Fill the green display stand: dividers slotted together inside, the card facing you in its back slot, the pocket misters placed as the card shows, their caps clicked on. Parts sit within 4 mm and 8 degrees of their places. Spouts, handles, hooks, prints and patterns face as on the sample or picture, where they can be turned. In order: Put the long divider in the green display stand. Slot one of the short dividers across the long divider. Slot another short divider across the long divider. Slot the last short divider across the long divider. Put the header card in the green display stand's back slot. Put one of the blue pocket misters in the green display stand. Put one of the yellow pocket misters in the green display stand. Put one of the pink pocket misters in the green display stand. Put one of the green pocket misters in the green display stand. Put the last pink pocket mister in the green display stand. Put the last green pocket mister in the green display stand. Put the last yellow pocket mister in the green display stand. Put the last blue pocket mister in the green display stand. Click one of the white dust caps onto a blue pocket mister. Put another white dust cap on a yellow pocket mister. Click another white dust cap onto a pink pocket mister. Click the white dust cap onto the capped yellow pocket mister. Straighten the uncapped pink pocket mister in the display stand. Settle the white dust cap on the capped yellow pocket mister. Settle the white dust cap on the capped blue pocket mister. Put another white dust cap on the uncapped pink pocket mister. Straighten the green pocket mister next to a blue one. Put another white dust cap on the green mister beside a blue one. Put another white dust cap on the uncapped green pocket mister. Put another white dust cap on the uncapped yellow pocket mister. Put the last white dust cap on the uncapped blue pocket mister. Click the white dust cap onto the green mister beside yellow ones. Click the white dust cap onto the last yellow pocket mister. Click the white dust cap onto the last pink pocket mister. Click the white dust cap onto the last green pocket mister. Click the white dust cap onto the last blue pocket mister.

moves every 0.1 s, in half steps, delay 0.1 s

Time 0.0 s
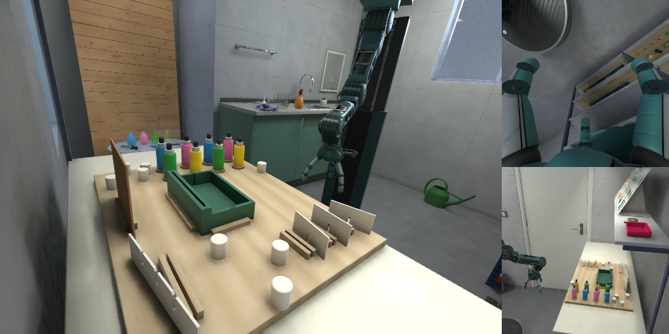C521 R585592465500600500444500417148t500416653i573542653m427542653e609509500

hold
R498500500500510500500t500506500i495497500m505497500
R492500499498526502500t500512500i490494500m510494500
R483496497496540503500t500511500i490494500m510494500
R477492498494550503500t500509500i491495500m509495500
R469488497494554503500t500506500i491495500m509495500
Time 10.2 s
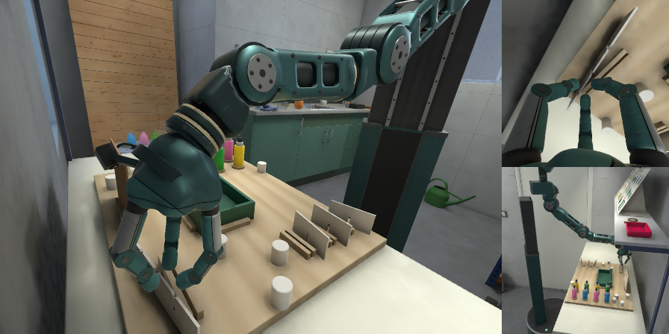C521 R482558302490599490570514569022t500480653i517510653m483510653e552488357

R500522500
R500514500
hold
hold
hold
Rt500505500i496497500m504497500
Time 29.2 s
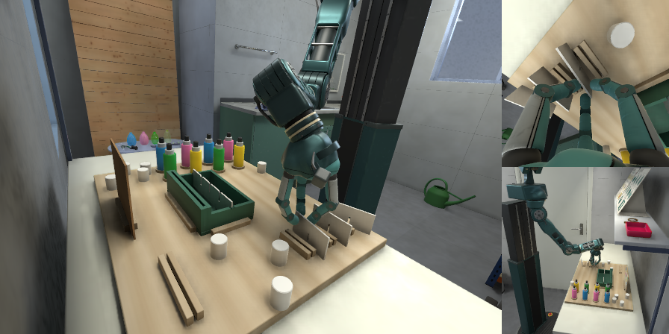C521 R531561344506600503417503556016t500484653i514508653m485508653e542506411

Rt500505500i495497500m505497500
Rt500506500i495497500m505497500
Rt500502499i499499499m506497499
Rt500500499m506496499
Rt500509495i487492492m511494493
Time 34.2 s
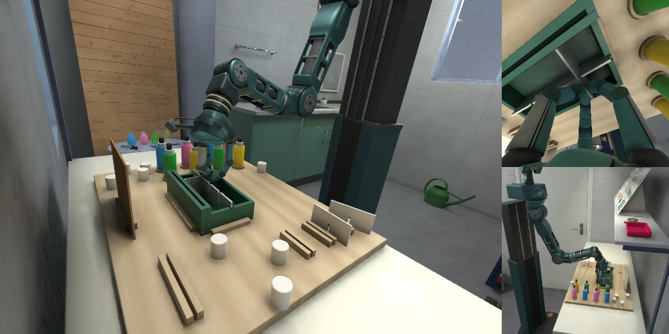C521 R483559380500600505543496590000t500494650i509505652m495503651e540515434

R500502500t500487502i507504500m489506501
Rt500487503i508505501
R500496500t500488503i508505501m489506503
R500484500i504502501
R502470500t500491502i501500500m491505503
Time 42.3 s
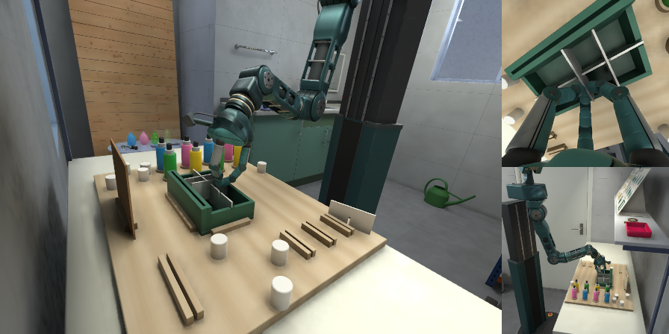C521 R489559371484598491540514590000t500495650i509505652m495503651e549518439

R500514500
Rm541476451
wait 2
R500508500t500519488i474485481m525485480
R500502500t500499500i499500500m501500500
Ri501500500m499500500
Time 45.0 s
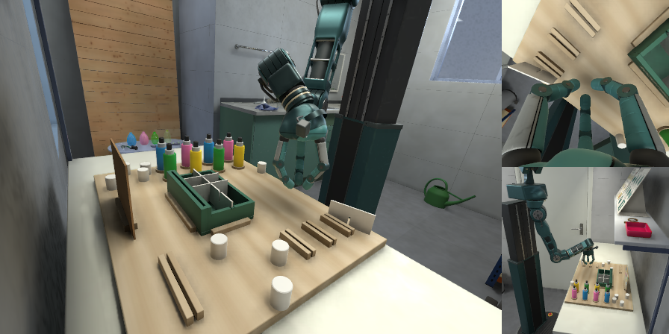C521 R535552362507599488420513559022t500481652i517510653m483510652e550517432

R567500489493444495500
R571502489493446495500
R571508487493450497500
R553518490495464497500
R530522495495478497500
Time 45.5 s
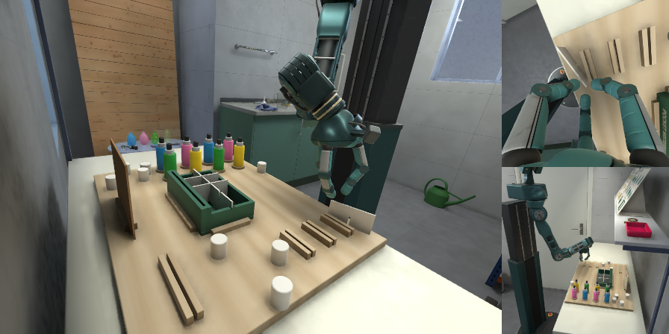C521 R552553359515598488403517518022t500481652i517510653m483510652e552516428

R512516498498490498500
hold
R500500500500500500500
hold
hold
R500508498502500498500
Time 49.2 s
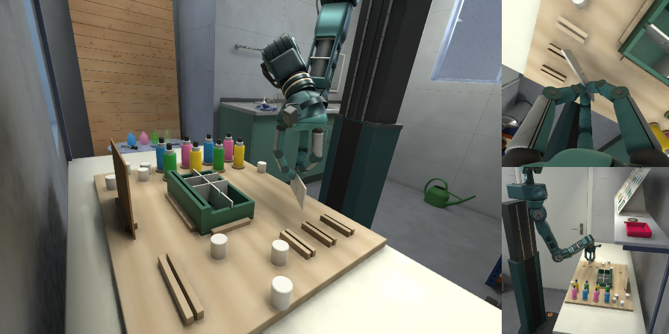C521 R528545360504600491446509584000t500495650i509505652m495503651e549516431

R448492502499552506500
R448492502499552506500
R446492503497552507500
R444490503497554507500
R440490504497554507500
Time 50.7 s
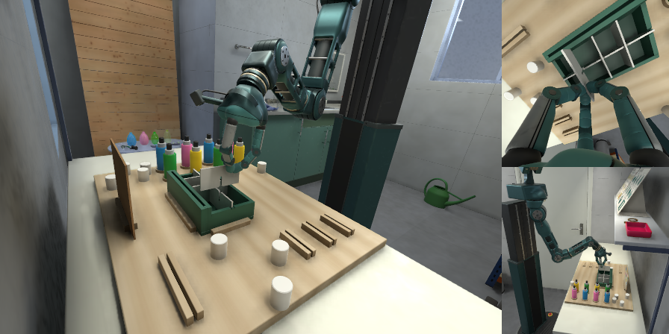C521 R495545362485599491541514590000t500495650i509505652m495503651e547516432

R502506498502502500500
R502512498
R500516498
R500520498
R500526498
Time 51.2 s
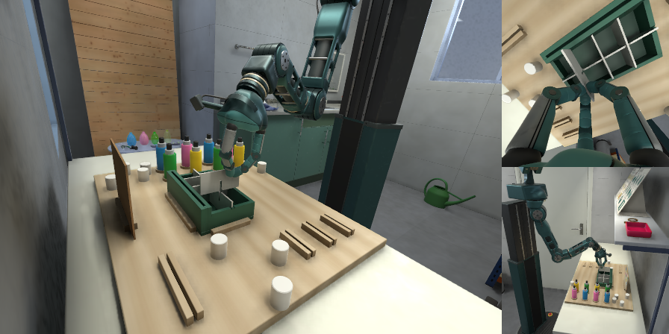C521 R496549361485599492541513590000t500495650i509505652m495503651e548517432

R498528500
R500528502
R500530500
R500534500
R500536500
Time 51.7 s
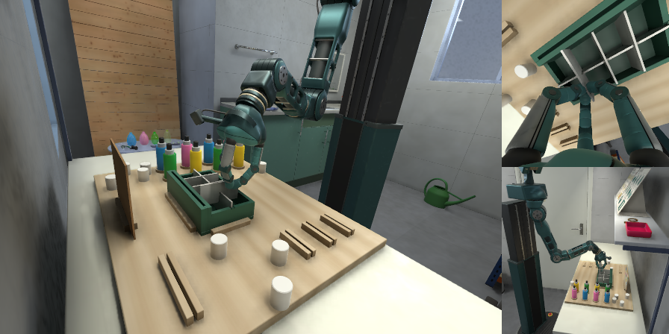C521 R496556361485599492541513590000t500495650i509505652m495503651e549517433

R500532500
R500524500
R500514500
R500512502m540477454
hold
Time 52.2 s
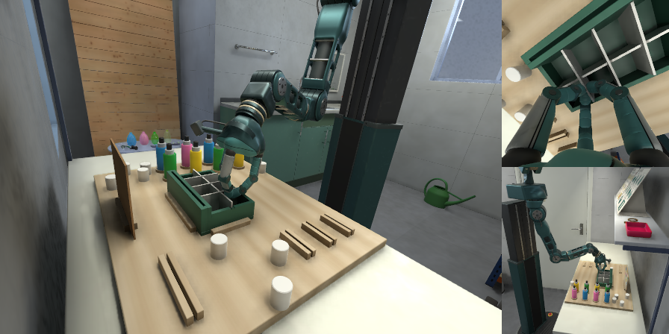C521 R495559361485598492541514590000t500495650i509505652m495503651e549517434

hold
R500506502t500530476i460477459m537479460
R500502502t500514489i476486480m521488481
R500500502t500493500i499500497m497502498
Rt500486502i509505501m488507502
Rt500486503i510506501m487507503
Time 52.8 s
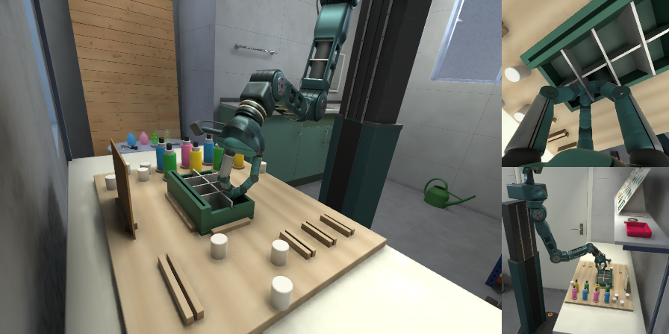C521 R495560361485599492541513590006t500489650i511506651m492505650e549518434

R500496500t500489503i510506502m488507504
R500484500i504502501m492505502
R498470498t500493502i500500501m492505502
R487458494500496500500i498499500m493504502
R472448492502490500500m496503502
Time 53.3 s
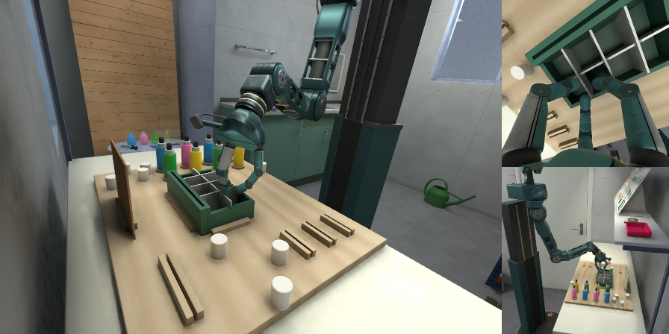C521 R495555361485599492541513590026t500479653i519511653m482511652e549517434

R448448490502484500500t500501500m501499500
R427450487502480500500t500503499
R412456484504476501500m503498499
R408462482504472501500
R410464482504472499500
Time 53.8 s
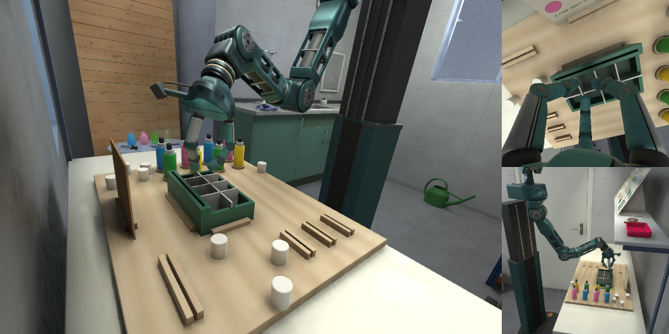C521 R477542358486599493524511597025t500479652i518510653m482511653e535511424

R410462484502472500500
R410462484502474502500
R410466484502474502500
R412470484502478502500
R421478484502482500500
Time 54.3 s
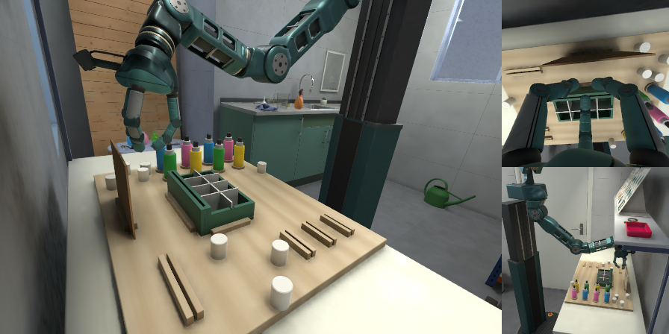C521 R450531353488599492497507600024t500480652i518510653m482510652e509487413

R448496490500488500500
R473510496500494500500
R492512499
hold
R500502500
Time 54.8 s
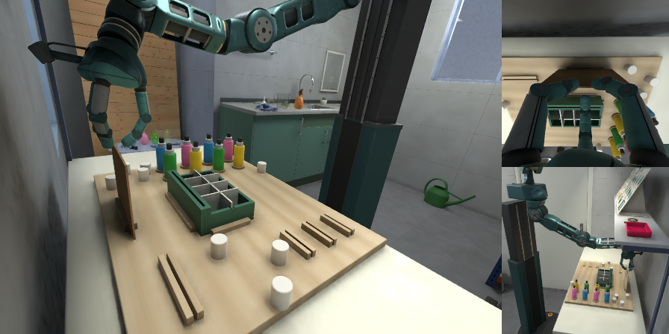C521 R442532351489599492491507599024t500480652i518510653m482510652e501475411

R500502500
R500504500
R500514500
R500524500500498500500
R500526500
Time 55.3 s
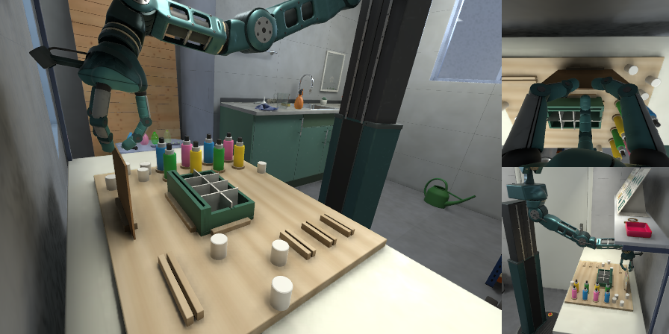C521 R442535351489599492490507599024t500480652i518510653m482510652e501475411

R500524500
R500514500
hold
hold
R502502500t500502500i497498500m502499500
R500504500t500504500i495497500m504498500
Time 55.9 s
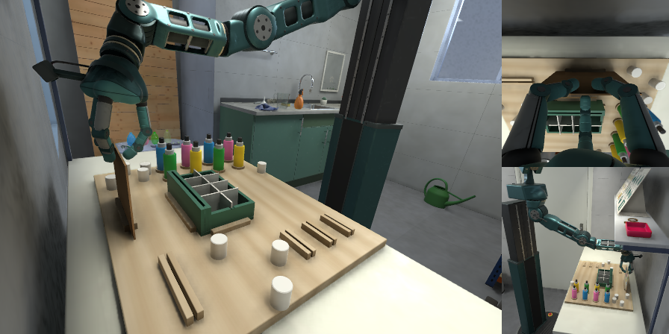C521 R442538351489599492490507599024t500480652i517510653m483510652e501474411

Rt500504500m504498500
Rt500504500i495497500m504498500
Rt500504500i495497500m504497500
Rt500504500i495497500m504497500
Rt500504500i495497499m504497500
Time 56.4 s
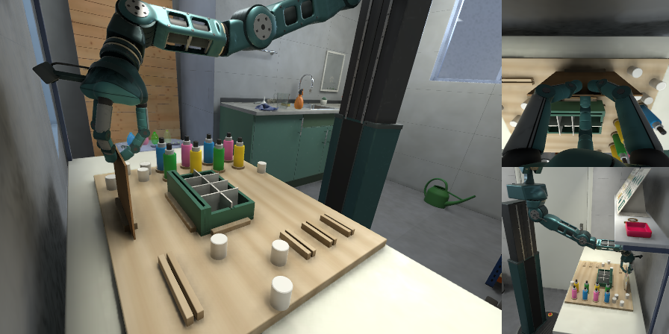C521 R442538351489599492490507599009t500486652i510506653m488507653e501474410

Rt500504500i495497499m505497500
Rt500504500i495497499m500500499
R502498500t500505500m500500499
R502482500t500505500
R502466500t500502500m503499499
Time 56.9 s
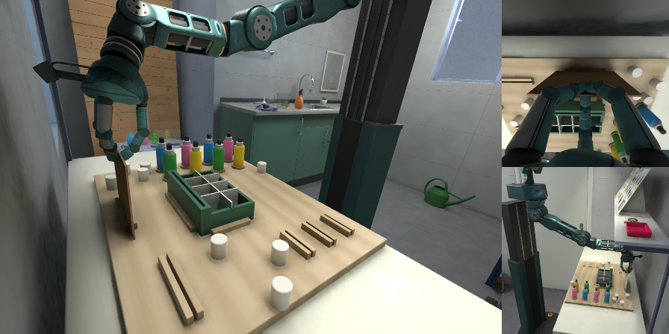C521 R442537351489599492490507599004t500492653i507504653m488507653e501475411

R511452502502500500500t500515490i480488485m521488486
R527448506506500497500t500528479i464479466m536479468
R555450512510502496500t500536468i457475448m543475451
R578452518513502494500t500534470i458476449m542476453
R590460520513500494500
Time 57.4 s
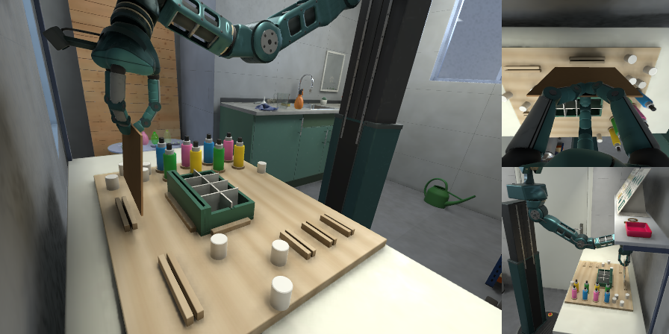C521 R453524354491600498491501600000t500494651i505503652m491505651e507484411

R590468520513500494500i459476450m541476454
R578484518511500494500
R559498515509500494500
R534510509
R512516502
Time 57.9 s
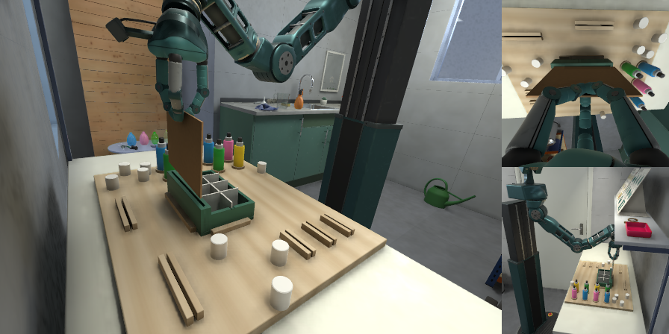C521 R472520358495600506491493599000t500494651i505503652m491505651e516492411

R502512500
hold
hold
hold
R500504500498500500500
R498506502494502501500
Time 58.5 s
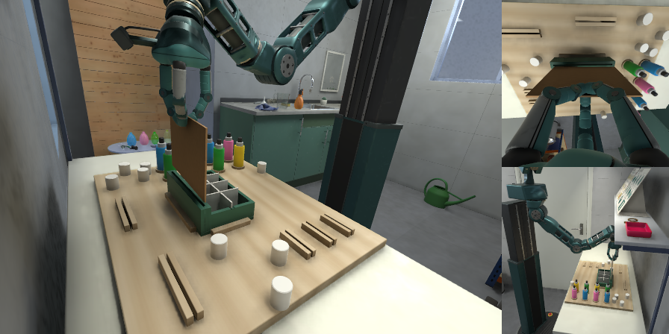C521 R472522358495600506491493599000t500494651i505503652m491505651e517493411

R498504502
hold
hold
R500502500
R500504500498498500500
R500508500
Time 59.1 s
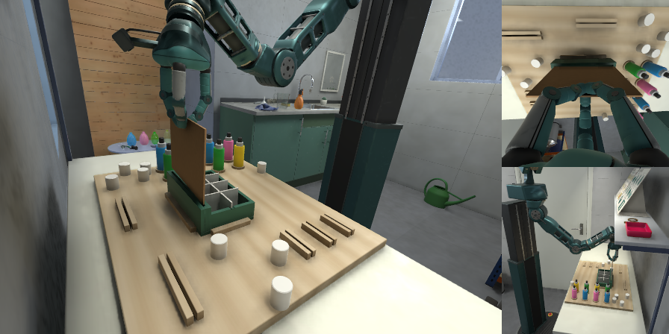C521 R472523358495600504491496600000t500494651i505503652m491505651e517494413

R500510500500500500500
hold
hold
hold
R500508502
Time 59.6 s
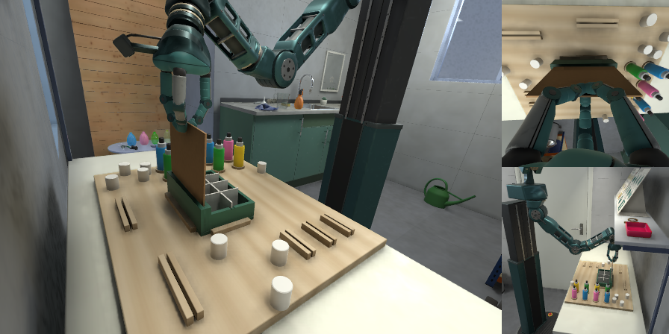C521 R472525358495600503491496600000t500494651i505503652m491505651e517495413

R499520504498500500500
R495528505495500497500
R493530507495500493500
R492526503499502494500
R494520499501500496500
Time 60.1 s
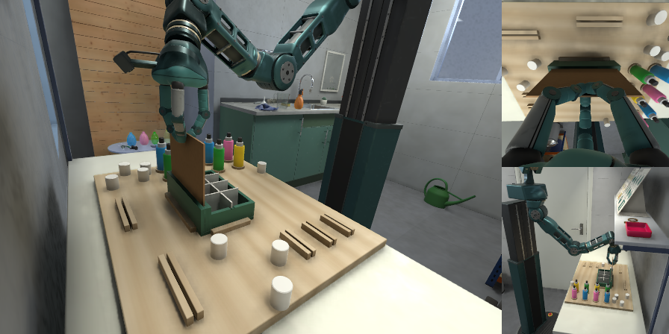C521 R471531359499600501491499600000t500494651i505503652m491505651e517496416

R497510496
hold
hold
Rt500533472i459476451m541476455
R500500500t500522483i469482469m531482471
Rt500497497i496498492m506496493
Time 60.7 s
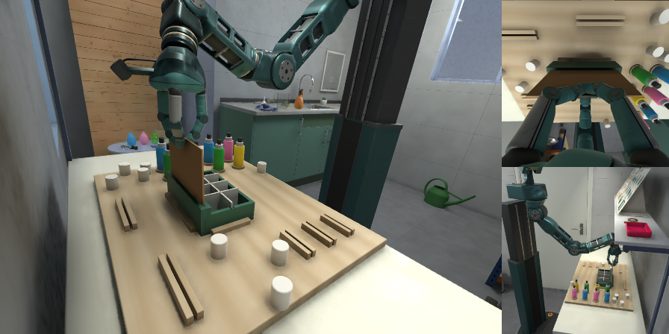C521 R470533359499600501491498600000t500494650i505503652m491505651e517496415

Rt500478501i518510500m486508500
Rt500477503i522513502m482510502
R498496500i524514503m481511503
R498478500t500493501i511507502m490506502
R497462505i503502500m498501500
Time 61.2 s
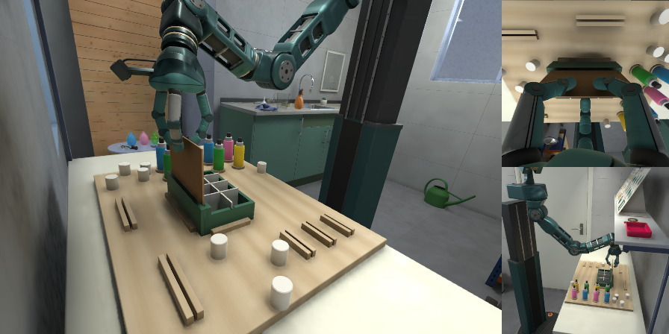C521 R470532359499600502491498600039t500472652i524514652m476514652e517496415

R488458524500502500500i498499500
R473464549500504500500
R461478571500506498500
R451494587500506498500
R448504593500508500500
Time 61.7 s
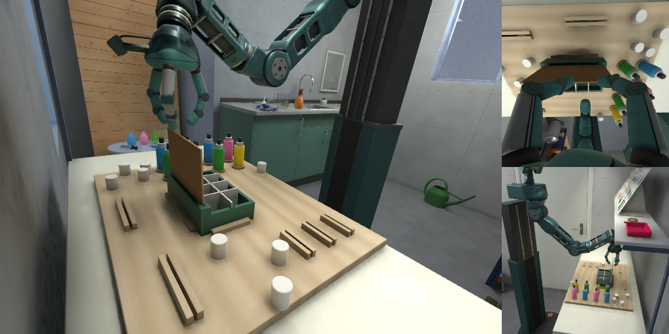C521 R464523371500600501494499600043t500470652i526515652m474515652e511495422

R448508593500508500500
R448512593500508500500
R450514591500508500500
R452520591500508500500
R451530587500506500500
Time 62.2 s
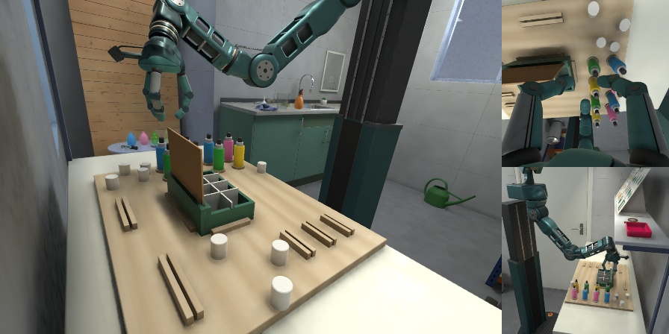C521 R450526396500600500502500600043t500470652i526515652m474515652e506496435

R457546576500506500500
R465556560500506500500
R480556538
R492546515500502502500
R498528502
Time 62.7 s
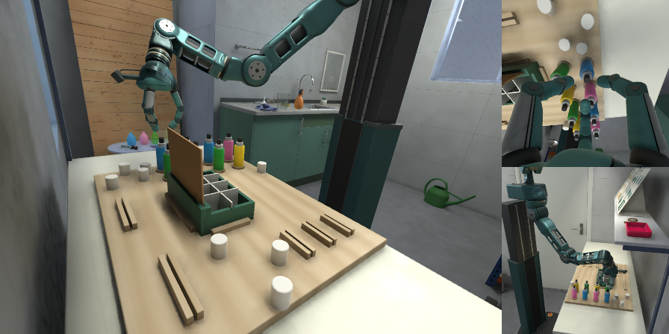C521 R441539413501600500506500600043t500470652i526515652m474515652e505497443

R500508500
hold
hold
R500512500
R500528500
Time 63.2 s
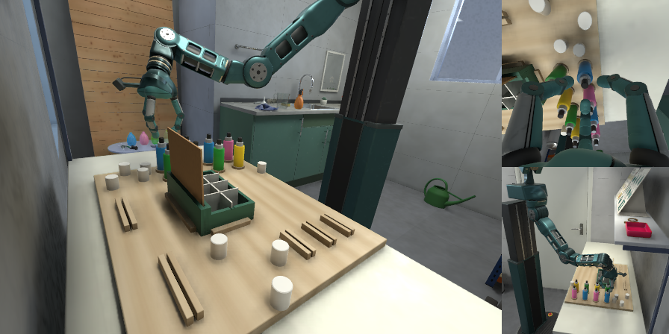C521 R440542413500600500507500600043t500470652i526515652m474515652e505497443

R502542500
R502548500
R500542500
R500530500
R500516500
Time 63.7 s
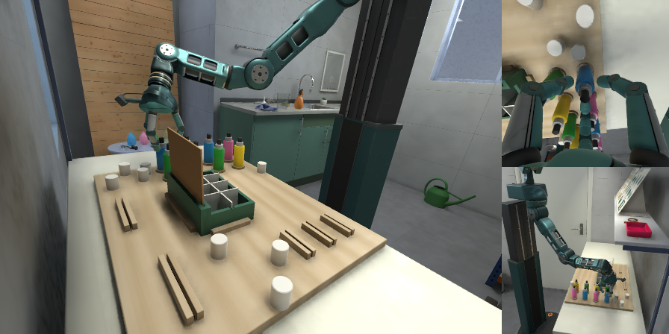C521 R441553413500600500507500600043t500470652i526515652m474515652e507498443

hold
hold
hold
R500500500t500505500i496498500m504498500
R500502500
Ri496498500m504498500
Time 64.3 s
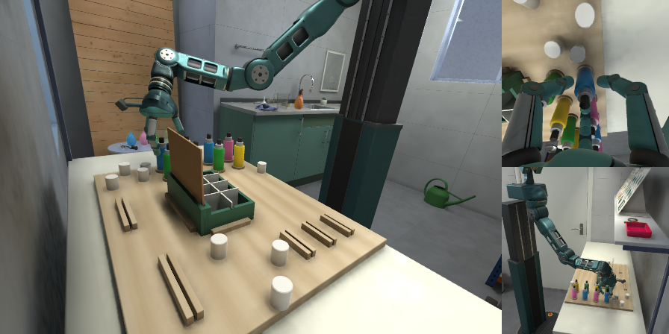C521 R441554413500600500507500600039t500473652i524514652m475514652e507498443

Rt500505500i496498500m504498500
Ri496498500m504498500
R500496500t500505500i496498500m504498500
R500480500t500504498i496497498m505497498
R500458500t500512494i485492492m515491492
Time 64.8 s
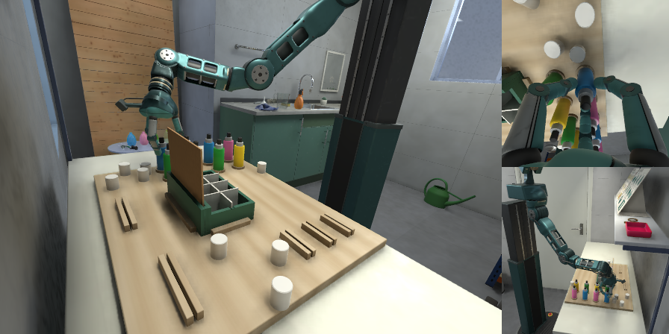C521 R441554413500600500507500600031t500477653i521512653m479512653e507498443

R502430498t500519490i476486485m524486485
R503408493t500521489i474485484m526485484
R508398487t500520490
R515402481i475486485
R524406470
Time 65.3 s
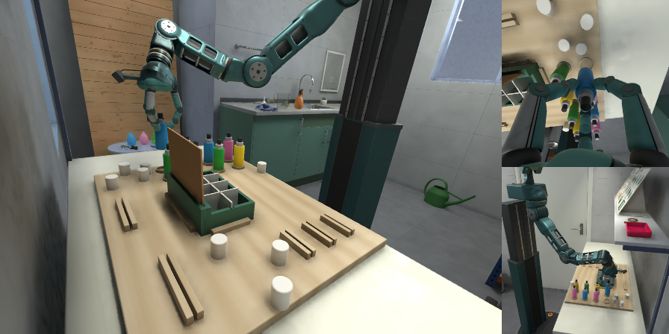C521 R442531411499600500507500600028t500479652i519511652m480511652e504495441

R534416456
R545434440
R554454431
R559476424t500517492i478487487m522487487
R562492419t500513494i482490491m518490491
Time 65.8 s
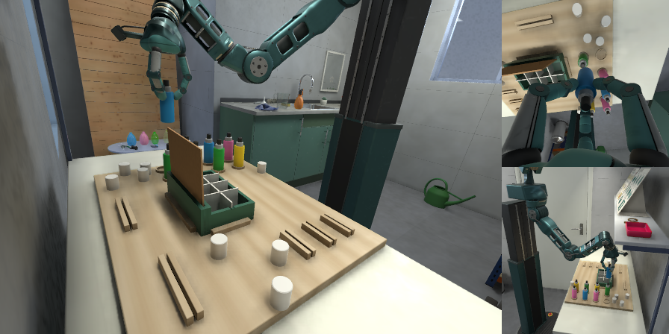C521 R453513396499600500507500600028t500479652i519511652m480511652e506494431

R562502417
R562506419
R562508419
R562508419
R562514419
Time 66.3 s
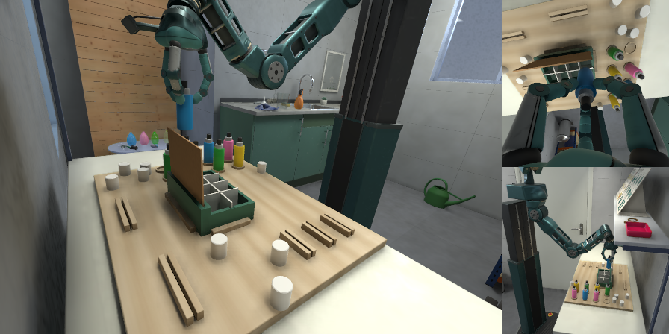C521 R470514373500600500507500600028t500479652i519511652m480512652e515497419

R562524421
R557540428
R550556435
R537572450t500515494i481489490m519489490
R525582468t500517493i478488488m522487488
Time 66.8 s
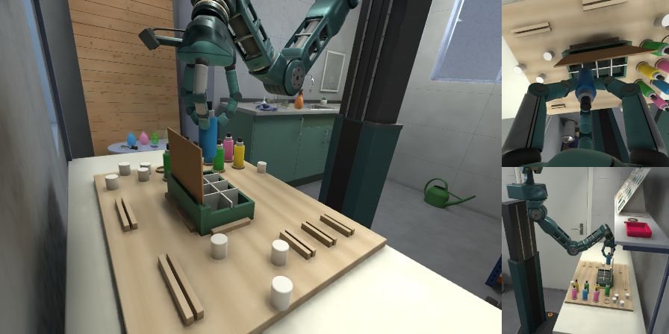C521 R485523355500600500507500600028t500479652i519511652m480512652e525500413

R514570484t500518491i476486485m524486485
R503550495t500519490i474486484m526485484
R500526500
Rt500513494i481490490m519489490
R500500500t500512494i482490490m518490490
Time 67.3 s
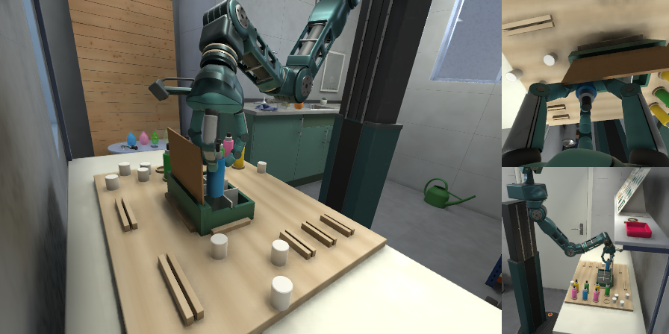C521 R488539350500600500507500600027t500480651i519511652m480512652e530504415

hold
R500502500
R500510500
R500522498502500500500
R500534498
R500542498
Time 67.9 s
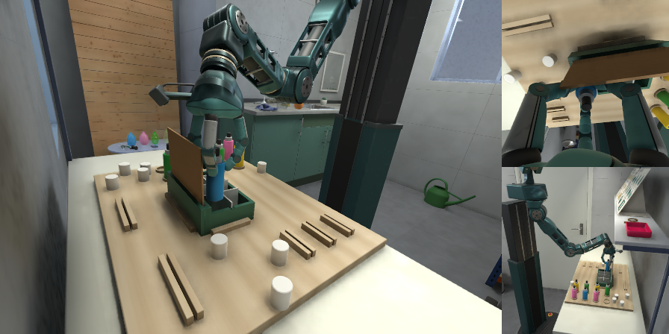C521 R488542350500600501507499600028t500479651i520511652m480512652e530504415

R500544500
R500538502
R500526502
R500514500
R500506500
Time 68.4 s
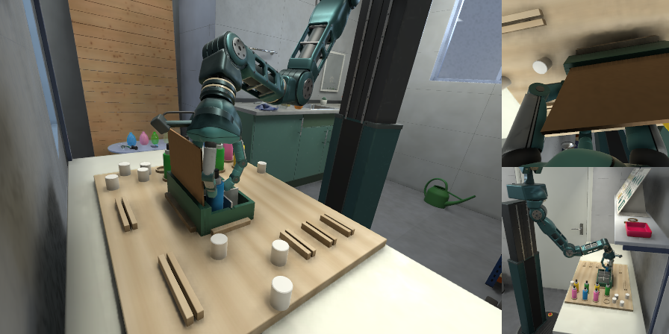C521 R488552350500600501507499600028t500479651i520511652m480512652e532505416

Ri481490490m519490490
Ri481491490m519490490
Ri481491490m519490490
R500500500t500509496i485493493m515493493
Rt500503499i495497498m505497498
R500502500t500499500i501500500m499500500
Rt500499500
Rt500498500i501501500m499501500
Rt500498500i502501500m498501500
R500498500t500495500i504502500m496502500
R500482500t500495500i504502500m496502500
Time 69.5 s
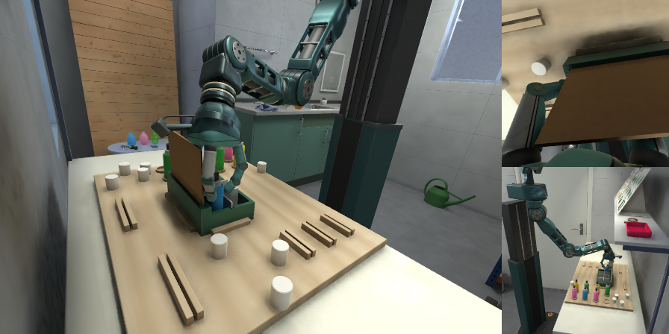C521 R488553350500600501507499600034t500476652i522513652m477513652e532505416

R500462500500502500500t500496500m498501500
R500440500498506502500t500497500
R500422502499510504500
R497408509497514507500
R495406517497518507500
